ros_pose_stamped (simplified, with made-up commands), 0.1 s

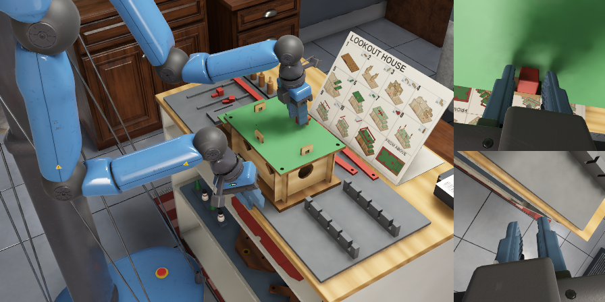R 432 -146 148, 42 9 -90, 90 -19 40, 20. L 558 151 184, 15 9 -98, -52 86 -1, 32. Base. Camera 430 -1030 1063, -5 76 -65, 100 3 -5
right_pose: {position: {x: 0.4318, y: -0.1456, z: 0.1480}, orientation: {x: 0.746, y: 0.628, z: 0.194, w: 0.104}}
right_gripper: {position: 0.0197}
left_pose: {position: {x: 0.5576, y: 0.1505, z: 0.1837}, orientation: {x: -0.267, y: 0.960, z: 0.020, w: 0.086}}
left_gripper: {position: 0.0318}
base: {forward: 0.0000, left: 0.0000, turn_left: 0.000}

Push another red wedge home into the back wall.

right_pose: {position: {x: 0.4315, y: -0.1454, z: 0.1478}, orientation: {x: 0.746, y: 0.628, z: 0.194, w: 0.104}}
left_pose: {position: {x: 0.5577, y: 0.1505, z: 0.1924}, orientation: {x: -0.267, y: 0.960, z: 0.021, w: 0.087}}
base: {forward: -0.0002, left: 0.0000, turn_left: 0.000}
